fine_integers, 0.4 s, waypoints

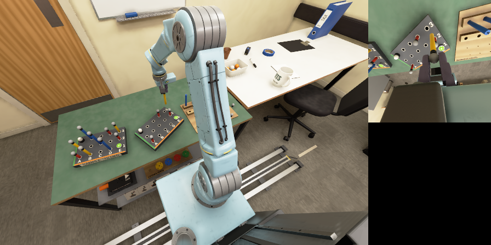R 567 18 199, 1 0 -100, 0 -100 0, 17. Camera 5 154 698, 52 -25 -81, -43 -90 0
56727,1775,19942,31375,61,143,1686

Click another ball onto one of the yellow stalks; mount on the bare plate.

56854,3415,15224,31397,48,178,0
